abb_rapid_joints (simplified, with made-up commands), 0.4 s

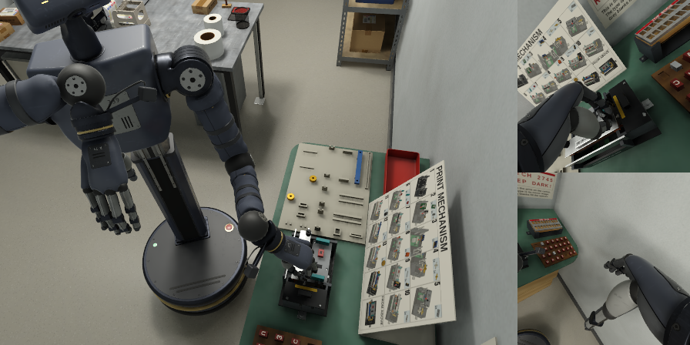R joints 121 8 -85 103 85 -96 95, 434 73 476, 0 0 -100, 100 0 0, 96, tips 15 -12 123, 21 106 124, 4 106 125, -13 107 122, -28 104 102. L joints 11 13 1 104 -23 -94 56, 508 390 98, 4 6 -100, -46 -89 -7, 7, tips 14 -35 124, 24 -56 125, 7 -58 125, -10 -43 56, -22 -42 51. Torso joints 832. Base. Camera 861 270 1020, -61 7 -79, 22 97 -8
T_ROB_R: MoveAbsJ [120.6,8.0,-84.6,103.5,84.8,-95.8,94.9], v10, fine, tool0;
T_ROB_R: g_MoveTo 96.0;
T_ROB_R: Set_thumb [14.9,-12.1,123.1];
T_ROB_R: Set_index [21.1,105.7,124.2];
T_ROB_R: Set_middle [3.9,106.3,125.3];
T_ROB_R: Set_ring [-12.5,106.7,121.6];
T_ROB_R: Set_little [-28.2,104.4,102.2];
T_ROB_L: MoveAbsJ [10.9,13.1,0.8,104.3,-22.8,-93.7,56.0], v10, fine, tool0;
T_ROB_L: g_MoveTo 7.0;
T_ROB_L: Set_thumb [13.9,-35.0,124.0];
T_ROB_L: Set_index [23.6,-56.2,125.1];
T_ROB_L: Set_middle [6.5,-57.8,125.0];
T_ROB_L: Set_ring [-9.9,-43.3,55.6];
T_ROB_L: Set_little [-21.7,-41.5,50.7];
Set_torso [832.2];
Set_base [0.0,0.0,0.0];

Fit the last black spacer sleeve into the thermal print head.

T_ROB_R: Set_thumb [14.9,-12.0,123.1];
T_ROB_L: MoveAbsJ [10.6,13.0,0.9,103.8,-22.9,-92.9,56.4], v20, fine, tool0;
T_ROB_L: g_MoveTo 0.0;
T_ROB_L: Set_thumb [15.7,-50.2,118.1];
T_ROB_L: Set_index [21.8,-49.2,122.2];
T_ROB_L: Set_middle [5.7,-50.6,121.7];
T_ROB_L: Set_ring [-10.1,-42.7,55.7];
T_ROB_L: Set_little [-20.9,-40.7,51.2];
